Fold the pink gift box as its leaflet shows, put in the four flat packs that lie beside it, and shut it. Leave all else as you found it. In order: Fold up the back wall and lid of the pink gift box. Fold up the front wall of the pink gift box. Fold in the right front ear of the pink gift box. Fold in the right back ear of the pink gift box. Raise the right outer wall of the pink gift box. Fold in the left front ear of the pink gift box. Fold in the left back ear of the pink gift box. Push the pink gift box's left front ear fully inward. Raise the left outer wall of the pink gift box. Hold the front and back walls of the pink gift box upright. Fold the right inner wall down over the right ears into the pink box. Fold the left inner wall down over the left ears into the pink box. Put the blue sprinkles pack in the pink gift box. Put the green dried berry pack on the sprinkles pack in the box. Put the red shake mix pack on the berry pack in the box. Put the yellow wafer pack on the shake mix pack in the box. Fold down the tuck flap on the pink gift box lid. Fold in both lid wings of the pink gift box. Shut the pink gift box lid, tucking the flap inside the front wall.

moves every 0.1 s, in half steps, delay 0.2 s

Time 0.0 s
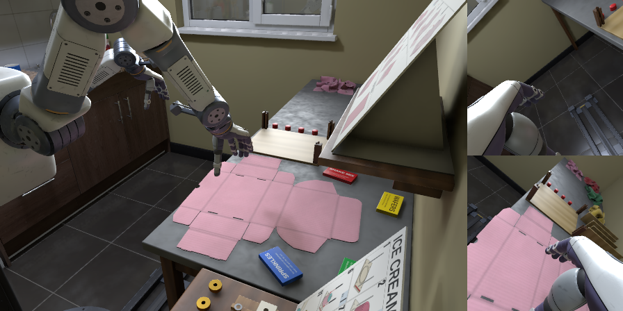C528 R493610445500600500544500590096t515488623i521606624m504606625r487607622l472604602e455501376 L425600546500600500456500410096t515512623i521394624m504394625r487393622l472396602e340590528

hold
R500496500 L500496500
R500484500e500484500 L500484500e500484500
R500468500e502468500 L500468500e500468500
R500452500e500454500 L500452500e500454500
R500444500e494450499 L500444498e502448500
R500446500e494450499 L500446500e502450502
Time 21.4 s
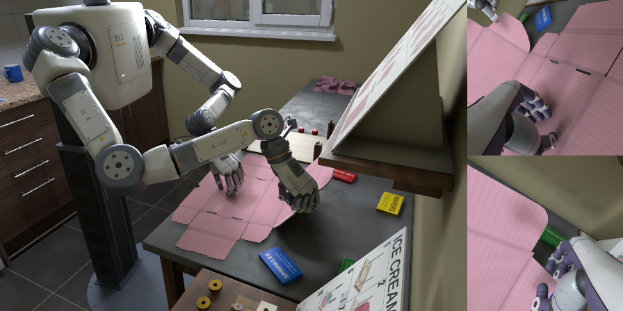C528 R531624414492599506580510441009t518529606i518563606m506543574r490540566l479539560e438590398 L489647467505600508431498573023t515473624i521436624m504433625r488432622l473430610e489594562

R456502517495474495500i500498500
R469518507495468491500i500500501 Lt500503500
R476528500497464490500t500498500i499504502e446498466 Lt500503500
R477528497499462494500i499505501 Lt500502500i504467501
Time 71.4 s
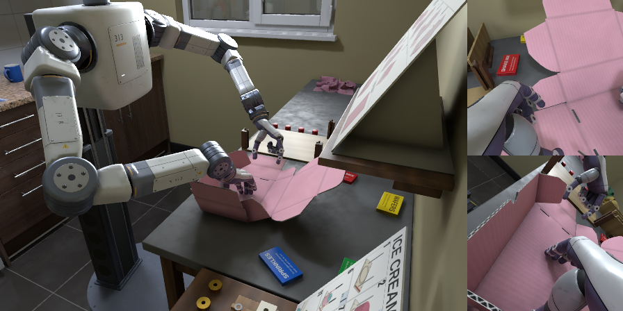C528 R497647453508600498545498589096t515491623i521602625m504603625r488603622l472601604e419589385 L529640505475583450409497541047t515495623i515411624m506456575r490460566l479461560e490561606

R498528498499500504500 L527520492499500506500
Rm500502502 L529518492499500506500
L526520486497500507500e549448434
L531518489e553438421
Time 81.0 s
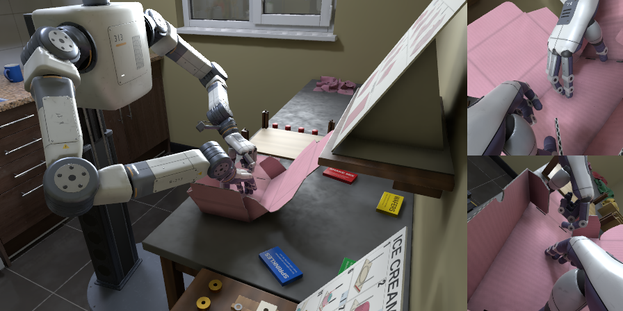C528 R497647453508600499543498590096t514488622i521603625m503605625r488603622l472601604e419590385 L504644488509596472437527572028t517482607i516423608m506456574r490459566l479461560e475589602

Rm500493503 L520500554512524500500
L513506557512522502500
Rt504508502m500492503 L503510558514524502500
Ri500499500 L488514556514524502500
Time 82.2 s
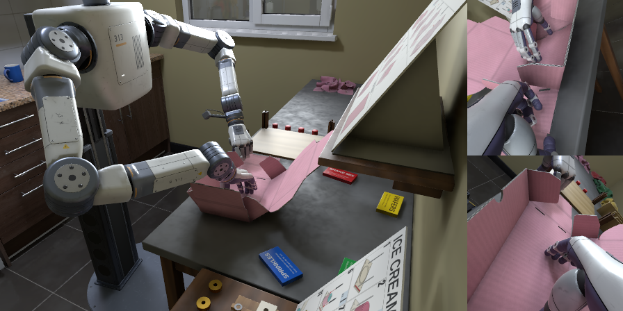C528 R497647453509600499544497590096t514486622i521602625m504604625r488603622l472601604e419590385 L499650513503599489476511596028t516482607i516423608m506456574r490459566l479461560e484564612

Ri500498501
Ri500497501 L504502497502500500500
Ri499496501m500490503 L505506495
R493542493i499496501 L505514491
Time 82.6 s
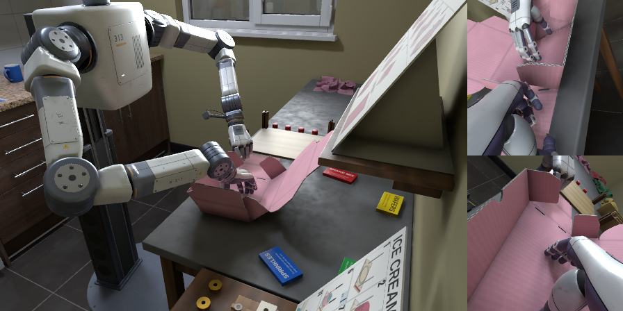C528 R497647453509600499544497590096t514486622i521601625m504604625r488603622l472601604e419590385 L499649513503599489476511596028t516482607i516423608m506456574r490459566l479461560e484564612

Ri499496501 L506518489
R493544493i500496501 L508514489
Ri500496501m500490502 L510508486
Ri500495501 L509508482
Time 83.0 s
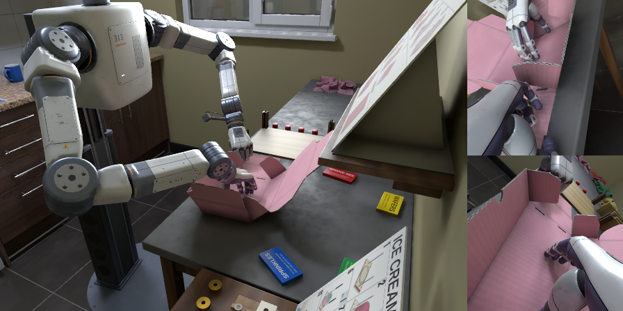C528 R497647454509600499544497590096t514486622i521599626m504603625r488603622l472601604e419590385 L499651511503599490476511597028t516482606i516423608m506456574r490459566l479461560e484565610

Rm500489502 L509508478
L511508478e513506482
Ri500495501 L511504478
Ri501495501 L509500480t500498500i500502499
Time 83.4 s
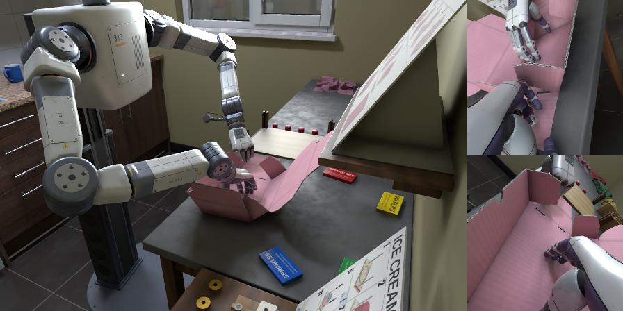C528 R497647454509600499544497590096t514486622i520598626m503602625r488603622l472601604e419590385 L500651509503600491476510597030t516485607i516423608m506456574r490459566l479461560e486566608

R495544491i501495501 L507492481t500495500i501504499m500500498r500500499l500500498
Rm501491502 L505482481t500491499i501506499m500500497r500500497l501500497
Ri501494501m501491502 L505474479496496501500m500500497
Ri501494502m501491502 L504464475498486500500t500491497i500502500m500500497r500500497l501499497
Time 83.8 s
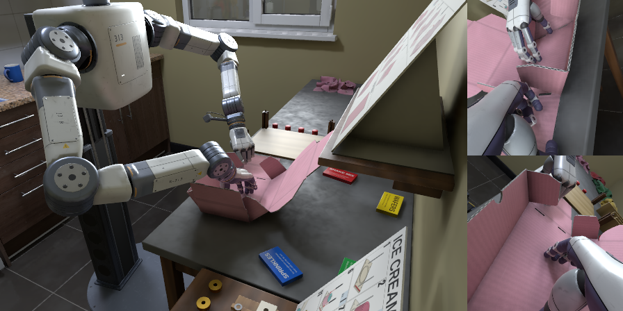C528 R497647454509600500544496590096t515486622i520598626m504602625r488603622l472601604e419590385 L500650508503600491476510597031t516488609i517427607m506456572r490459564l479461558e487565608

Ri501494502 L504462471498474502500t500492497i499499500m500500497r499500497
Ri501494501 L504464471498468500500i500499500m500500497l500500498
Ri501495501m501492502 L504476483500470500500t500502499i499494501m500500505r500501503l500500502
Ri501496501m501492502 L503486491
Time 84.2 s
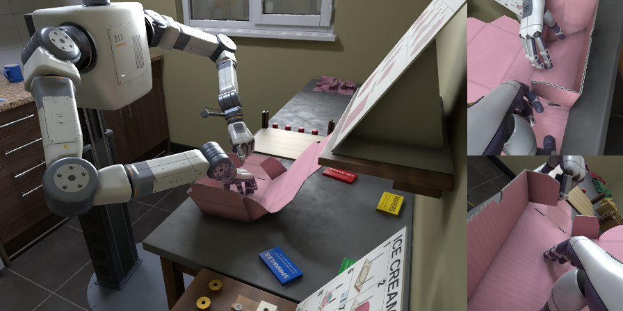C528 R498647453509600500544496589096t515486622i521597627m504602625r488603622l472601604e419590385 L500643504504599490462511592023t516480607i517429607m506456569r490459561l479460555e484569608

Ri501497501 L505504503500500500500r500501503l500500502
L507526517500516502500i500499500r500500502l500500502
Ri501499500 L506540529500526502500
Ri501500500 L501544534500532500500
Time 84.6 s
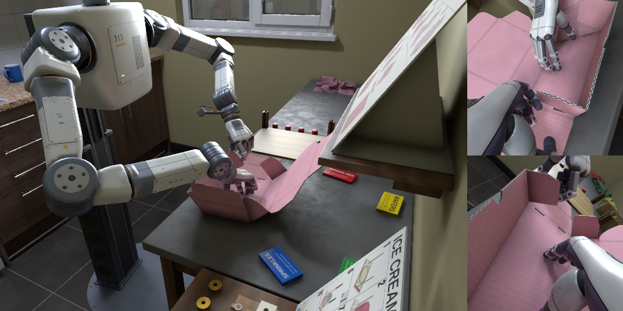C528 R498647453509600499545496589096t515487622i521597627m504602625r488603622l472601604e419590385 L500642504505599490459511591028t516483606i516423607m506456574r490461565l479460558e483570609

Ri501501500m501492502 L501536530500528500500r500499501l500500501
Ri500503499 L502520516500516500500
Ri500503499m501493502
Ri500504499
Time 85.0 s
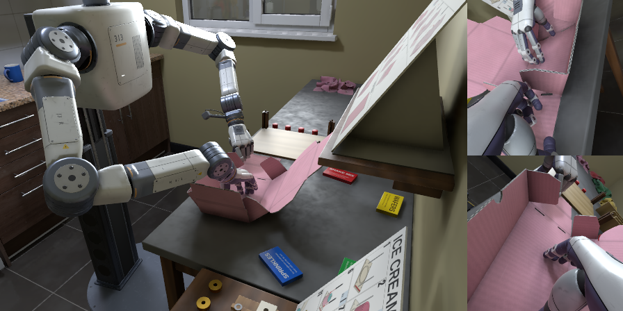C528 R498647453509600499545497589096t515487622i521597627m504602625r488603622l472601604e419590385 L500649510503599489476511596028t516483606i516423607m506456574r490460566l479460559e485564610

Ri501505499
Ri501505499
Ri501505499 L504502499500500502500
Ri500505499 L504508499
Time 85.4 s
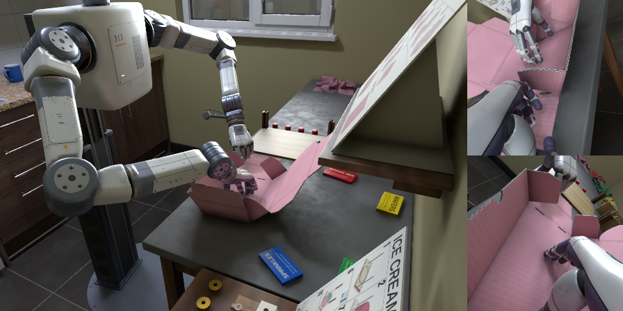C528 R497647453509600499544497590096t515487622i521600626m504603625r488603622l472601604e419590385 L499649510503599489476511597028t516483606i516423607m506456574r490460566l478460559e485564610

Rm502492502 L505518503
L506524501
L508518497
Ri500499501 L508510489
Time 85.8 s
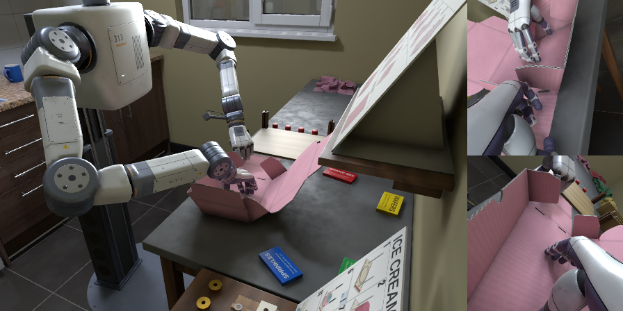C528 R498647453509600499545497589096t515487622i521604625m504602625r488603622l472601604e419590385 L499651511503599489476511597028t516483606i516423607m506456574r490460566l478460559e485565610

L509508482
L511508476
Ri500499500 L512508472
L512504472
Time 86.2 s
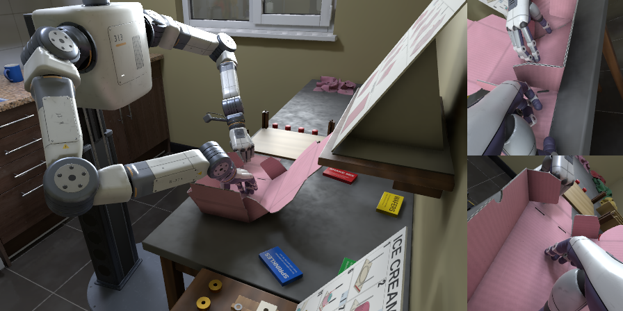C528 R498647453509600499545497589096t515486622i521602625m504602625r488603622l472601604e419590385 L500651509503599490476510597029t516484607i516423607m506456574r490460566l478460559e486566608

L509500476t500497499
L509492478498502500500
L508482485t498495498
Ri500502499m502494503 L508474485498496500500t497494498
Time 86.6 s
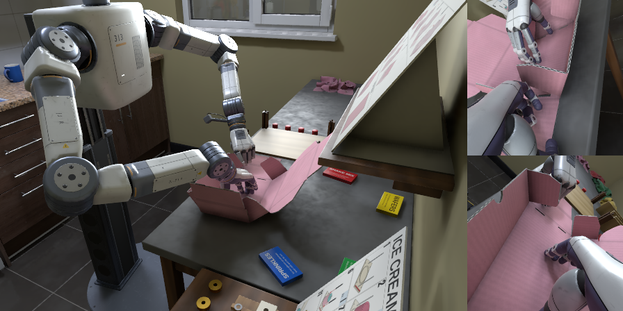C528 R498647453509600499545497589096t515486622i521601626m504602625r488603622l472601604e419590385 L500651507502600491476510597031t518486608i516424607m506456574r490460566l478460559e487567606

L507468481498484500500t497493497
L507466477498474500500
Ri500503499 L506466475500470500500t496493496e488524500
Ri500503498 L509472476500472500500e493520495
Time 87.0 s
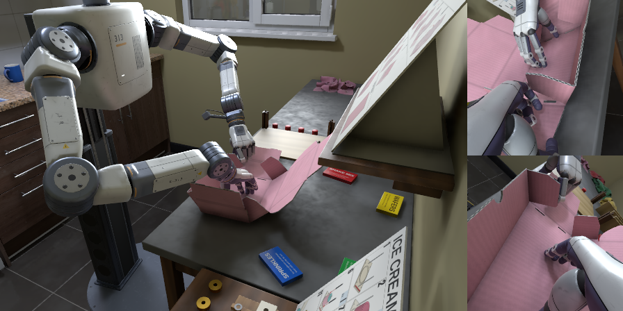C528 R498647453509600499545497589096t515486622i521601626m504602625r488603622l472601604e419590385 L500646505503599490470510595030t518485608i516424607m506456574r490460566l478460559e486567607

Ri500503498m502494503 L509482482
Ri500504498 L509498495498500500500t497496497
Ri501505497 L510518513500516500500
Ri501506497m503494502 L510534527500526500500t497497497
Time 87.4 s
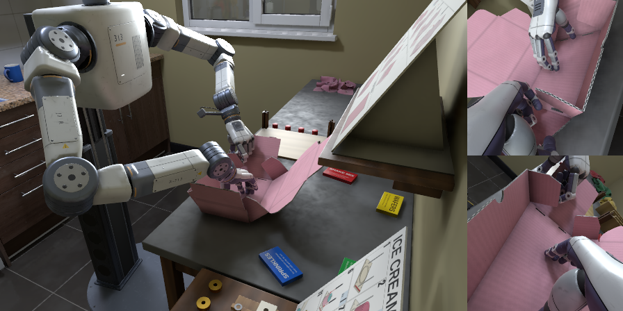C528 R498647453509600499545497589096t515487622i520601626m503602625r488603622l472601604e419590385 L500642503504599491457510590027t516481606i516423607m506456574r490460566l478460559e484571608

Ri501506497 L505540536500532500500
Ri501506497 L505532532500528500500t498500498
Ri500501499m503494502 L505518517500516500500t499502500
Ri500499500 Lt500504501
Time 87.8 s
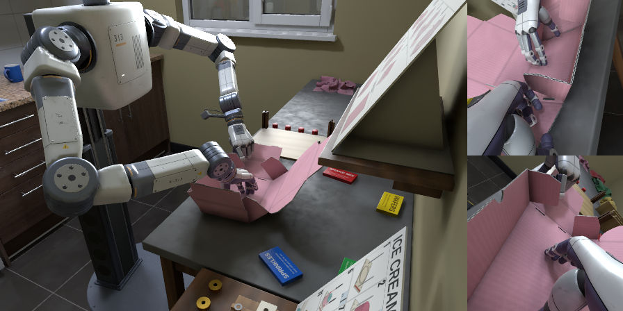C528 R498647453509600499545497589096t516487622i521603625m504602625r488603622l472601604e419590385 L500648509503599490474511596023t514478604i516424607m506456574r490460566l478460559e485565610

Lt502504502
Lt502503501
Ri500502499m503494502
Ri500503499
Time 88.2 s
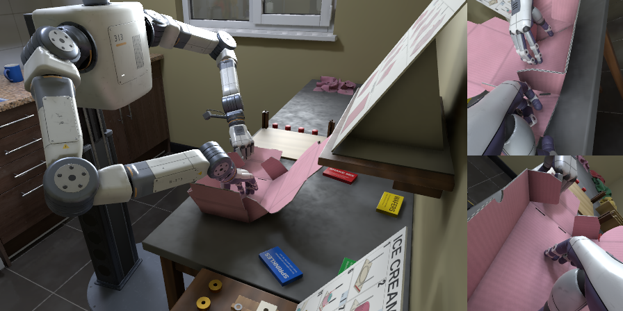C528 R498647453509600499545497589096t516487622i521600626m504602625r488603622l472601604e419590385 L500649510503599490477511597027t516482606i516424607m506456574r490460566l478460559e485564610

Lt500501500
Ri500503499 L502502498
Ri500503499m504494503
hold
Ri500503499
Ri500503498
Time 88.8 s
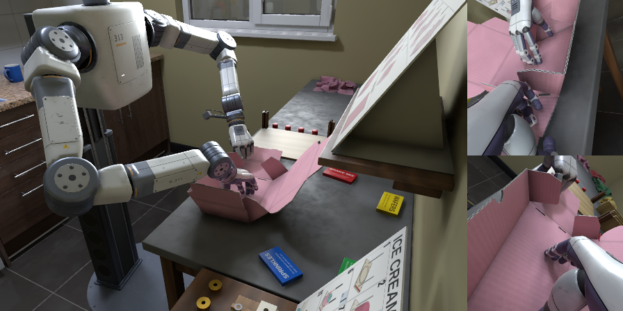C528 R498647453509600499545497589096t516487622i521601626m504603625r488603622l472601604e419590385 L499648510503599490477511597028t516482606i516424607m506456574r490460566l478460559e485564610

Ri500503498m503494502
R490542498i500504498 L507504507497490494500
R490540498i500505497 L511504517494476487500
Ri500506497 L512502526491468481500
Rt502508502i500507497 L514500528491468479500
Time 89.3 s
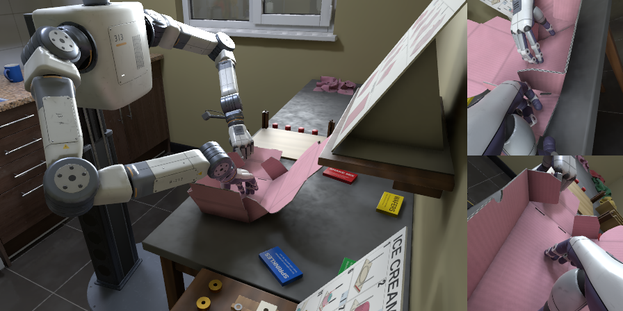C528 R498647453509600499545497589096t516487622i521601626m504603625r488603622l472601604e419590385 L500649511508599488470514594028t516482606i516424607m506456574r490460566l478460559e480568613

Ri500507496 L518500528493468481500
Ri500504498 L520500525497466480500
Rt502509502i500499500 L522500525501466482500
L522500523505466481500
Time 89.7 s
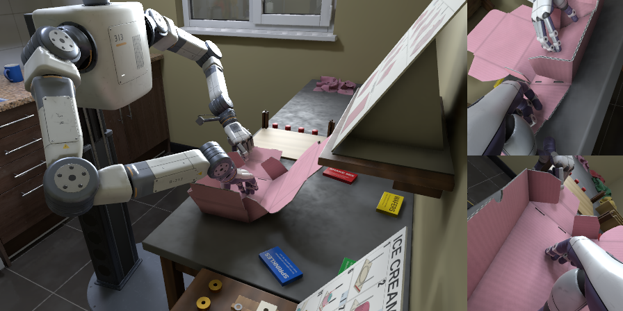C528 R498647453509600499545497589096t516487622i521604625m504602625r488603622l472601604e419590385 L504648517524596487452523584028t516482606i516424607m506456574r490460566l478460559e467576619

L526498522507466483500e481528495
L530498522508466485500e488528490
Rt501509502 L532500511506472489500e498524484
Ri501503499 L532500499505482493500
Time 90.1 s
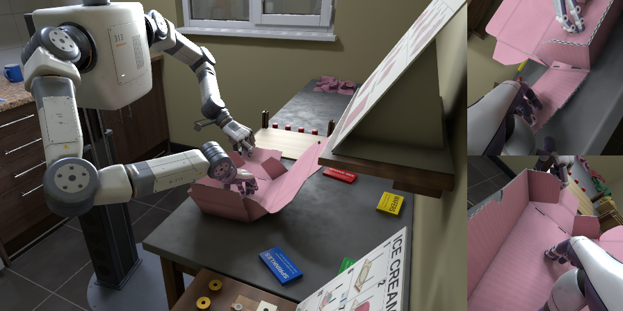C528 R498647453509600499545497589096t516487622i521600626m504602625r488603622l472601604e419590385 L508647522537593498436527572028t516482606i516424607m506456574r490460566l478460559e462582619

L531494491499494496500
L527486490495502497500
Ri501504498 L516466487492508499500
L507448483493512505500
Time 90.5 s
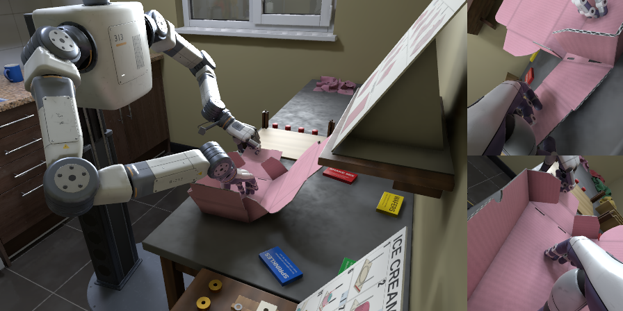C528 R498647453509600499545497589096t516487622i521601626m504602625r488603622l472601604e419590385 L514645522541591501432530567028t516483606i516424607m506456574r490460566l478460559e462584616

Rm502495502 L501440480494522511500
Ri500504498 L496440472496532517500
Ri500504498 L485434454497538519500
Ri501505497 L473428429499538520500
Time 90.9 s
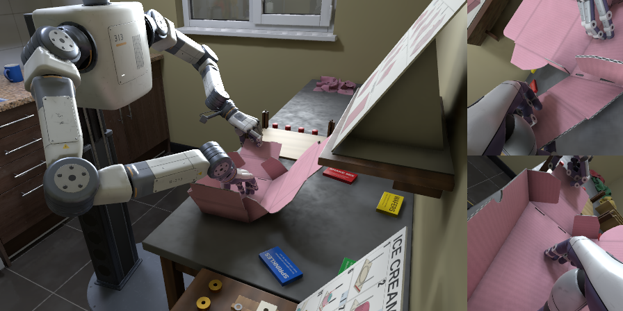C528 R498647453509600499545497589096t516487622i521601626m504603625r488603622l472601604e419590385 L513634518535593492441529575028t516483606i516424607m506456574r490460566l478460559e467575619

Ri501506497 L464434410501540518500
Ri501507496 L460448399504540516500
Ri501507496 L458468395506538511500e576506426
Ri500502499 L458484393505536507500
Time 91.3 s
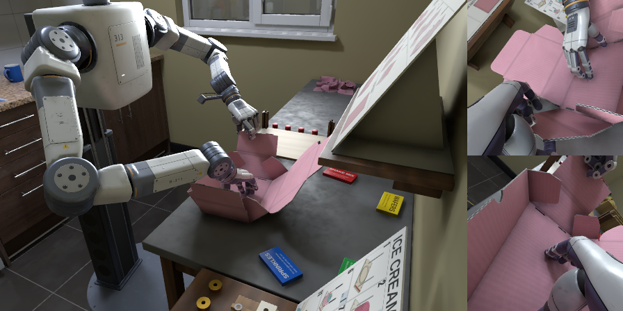C528 R498647453509600499545497589096t516487622i521604625m504603625r488603622l472601604e419590385 L506621502521597485460523589028t516483606i516424607m506456574r490460566l478460559e479571613

Ri500497502 L461502401505530505500t501500500
Ri499495503 L464512408505524503500m500501499
L476514437502514502500
L492510475502508502500t502499499
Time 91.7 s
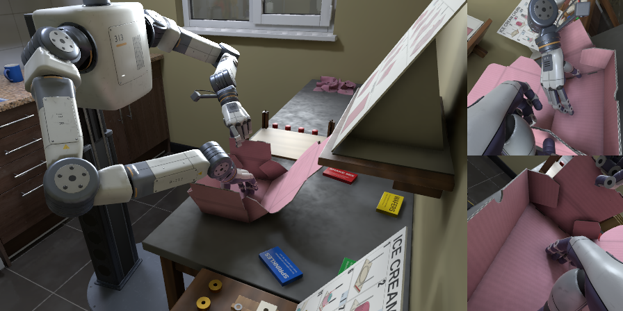C528 R498647453509600499545497589096t516487622i521605625m504603625r488603622l472601604e419590385 L497619482514598485480518596029t515483607i516424607m506456575r490460566l478460559e491575595

Rt501508501 L517500534502508502500
L535492582506512501500
Ri500499500m503494502 L545504609509516503500t501500500
L545524611510518502500t500501500m500500501
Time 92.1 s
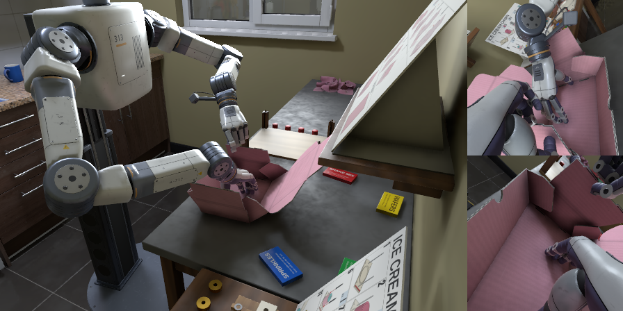C528 R498647453509600499545497589096t516488622i521603625m504603625r488603622l472601604e419590385 L497620483513598486486516598027t517482606i516424607m506457574r490460566l478460559e492575594

L542552607510518502500t499501500
L539562597510516500500
Rt500508502m503493503 L529542585512500498500t499500500e470470541
L521510572516480496500
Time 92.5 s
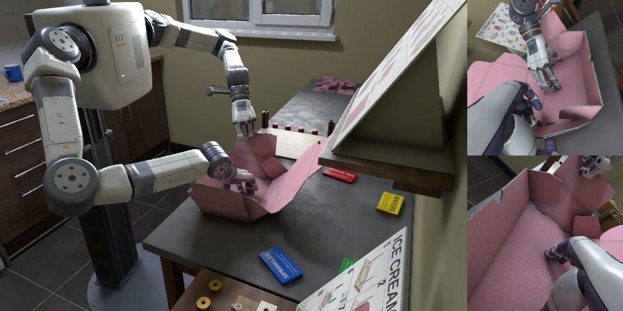C528 R498647453509600499545497589096t515487622i521600626m504603625r488603622l472601604e419590385 L505626507511599491499509600028t516483606i516424607m506457574r490460566l478460559e484560612

Ri501503499 L511476545515468494500
L507454517515464492500t499504503i499496504
Ri501504498 L506446501515464492500t500508511i499487516
Rm503494502 L507450493515464492500t500517517i499473516
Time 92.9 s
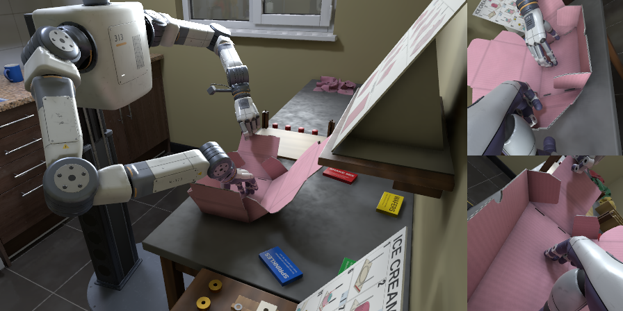C528 R498647453509600499545497589096t515487622i521600626m504602625r488603622l472601604e419590385 L507623518516599503481500598029t516483607i516422609m506457574r490460566l478460559e480556618

Ri500504498 L507462483515464492500t497524513i500477509
Rt500509502i500504498 L510472470515462492500t500520505
Ri500505498 L515478451515462492500t500511500
Ri501506497 L517482437515464492500t501504499
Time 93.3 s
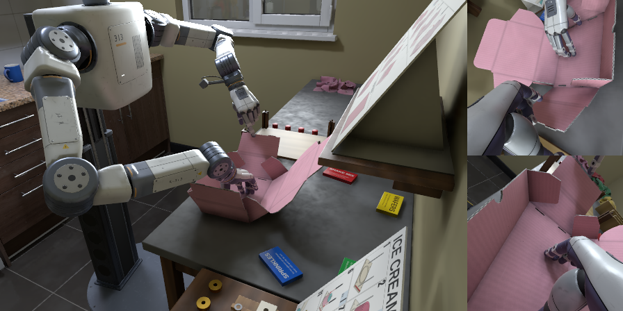C528 R498647453509600499545497589096t515487622i521600626m504602625r488603622l472601604e419590385 L508615516519597517457492590067t514508624i515395624m506457574r490460566l478460559e486559612

Ri501507497 L520486428515464492500e573526378
Ri501508497 L520492430517464491500
Ri500508496m503494502 L519498438517464491500
Ri500501500 L516506447515464492500
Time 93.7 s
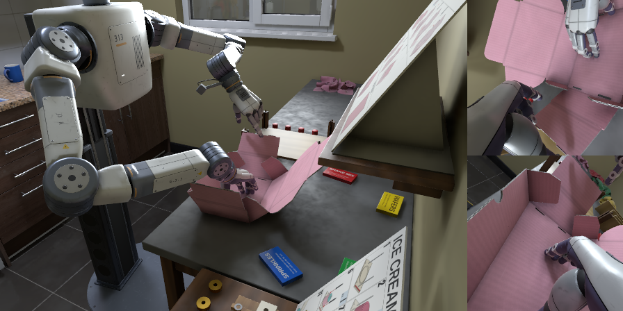C528 R498647453509600499546497589096t515487622i521603625m504602625r488603622l472601604e419590385 L511611504519593532435487575071t515512623i515395624m506457574r490460566l478460559e499564589

Ri500498501 L517518453515464492500
L518530457515464492500
R489534496 L518542459515464492500
R489530496i500499500 L518552461515464492500
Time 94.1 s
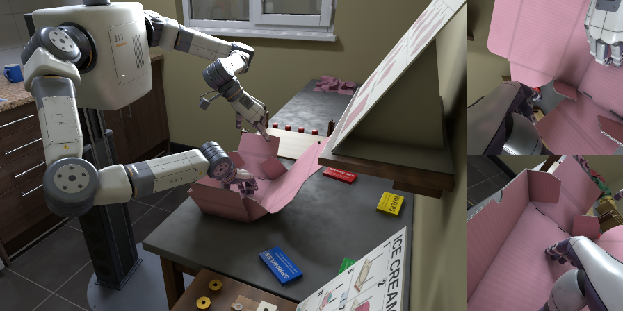C528 R498647453509600499546497589096t515487622i521603625m504603625r488603622l472601604e419590385 L513613494514588545417485554071t515512623i515395624m506457574r490460566l478460559e504569567

R491528497 L517560463515464492500
Rm504493502 L515564467513466492500e486526421
L511546478509478495500e488518447
Ri500503499 Le495506479
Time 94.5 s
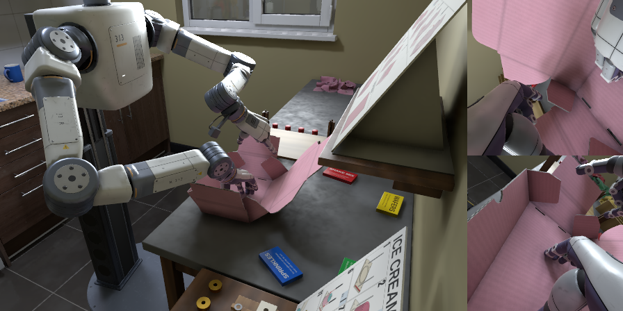C528 R498647453508600499546497589096t515488622i521600626m504603625r488603622l472601604e419590385 L515624488506582557406486530071t515512623i515395624m506457574r490460566l478460559e502575550

hold
Ri500504498m503492501
hold
L504502499500500500500
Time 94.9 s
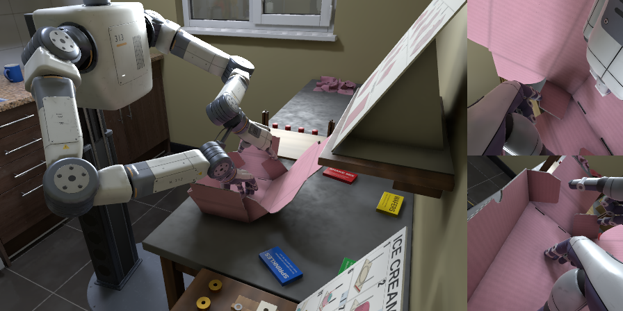C528 R498647453508600499546497589096t515488622i521600626m504603625r488603622l472601604e419590385 L516626487504581558404486526071t515512623i515395624m506457574r490460566l478460559e501576547

Ri500504498m503492502 Lt500502500i501497499m500499502
Ri500505498m503491502 Lt500508497i502490496m499493517r500501506l501501503
Lt499516492i504484491m498466538r497486534l500498522
Ri500505497 Lt501519486i505481486m498436535r495449548l496473543
Rt499507501i500506497 Lt501516487i504486488m499425514r494416530l490432533
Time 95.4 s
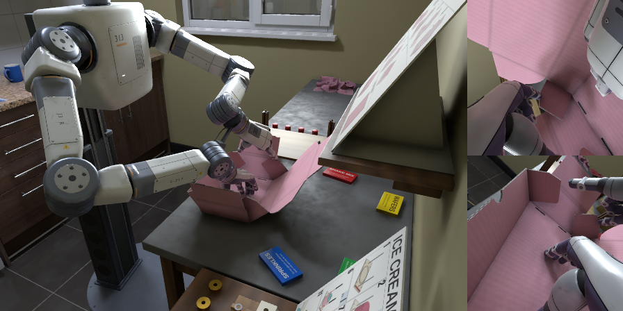C528 R498647453508600499546497589096t515488622i521601626m504604625r488603622l472601604e419590385 L516626487505581558404487526082t515517621i516388621m505453586r490460571l479461562e501576547

Ri500507497 Lt499509491i502490490m500450497r499432507l489423504
Ri500507496m503490502 Lt497503496i501496495m500478494r503460489l494444481
Rt499507501i500507496 Lt500501498m500491496r503485492l500476482
Ri500504498 Lr501492495l501492491
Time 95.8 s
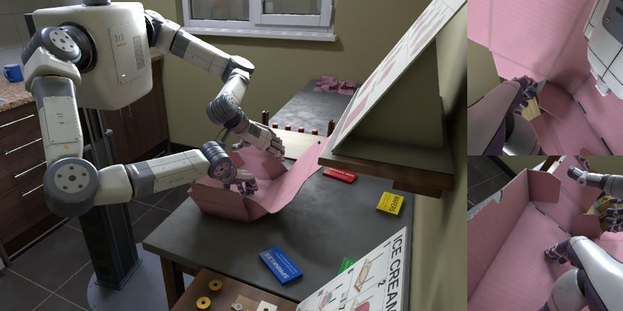C528 R498647453508600499546497589096t515488622i521603625m504604625r488603622l472601604e419590385 L516626487505581558404487526096t515536607i521370608m504376611r485380611l469390597e501576547

Rt499508501i500499500m503489502 Le508486497
L502504498e517464493
Rt499508501 Le521450489
L504502497e520444487
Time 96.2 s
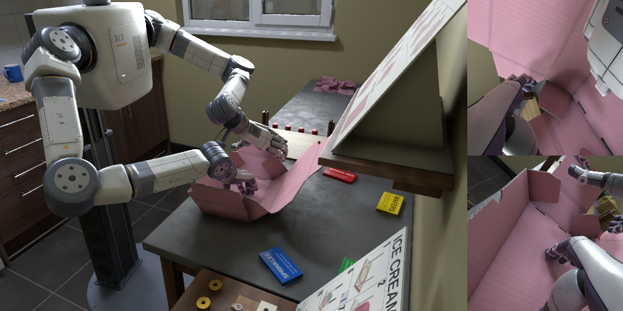C528 R498647453508600499546497589096t515488622i521602626m504604625r488603622l472601604e419590385 L516626487505581558404487526096t515536606i521370607m504370608r487370605l470377586e503573547

Rm503488502 Le515456490
Ri501502499
Ri501503499
hold
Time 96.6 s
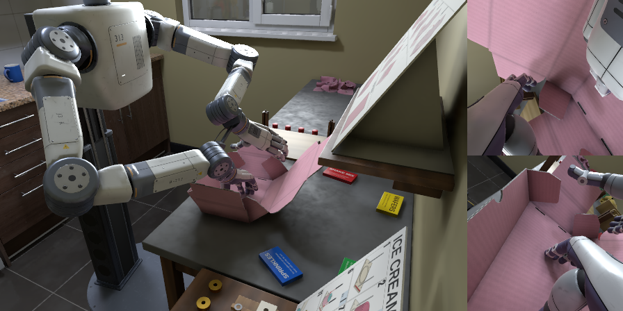C528 R498647453508600499546497589096t515488622i521601626m504604625r488603622l472601604e419590385 L516626487505581558404487526096t515536606i521370607m504370608r487370605l470377586e506565545

Rm503488502
Rm503487502
L502504502
Ri501504498 L499518506
Ri501504498 L494532511
Ri501504498 L494536511
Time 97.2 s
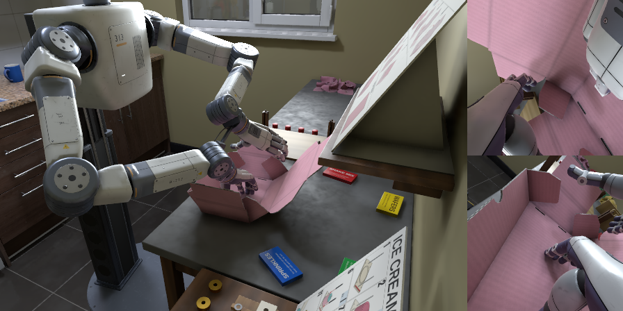C528 R498647453508600499546497589096t515488622i521601626m504603625r488603622l472601604e419590385 L516627487505581558404487526096t515536606i521370607m504370608r487370604l470377586e506565545

Ri501505498m503486502 L493528507
Ri501506497 L495520505
Ri501507497 L490516503
Ri501508496 L479510507
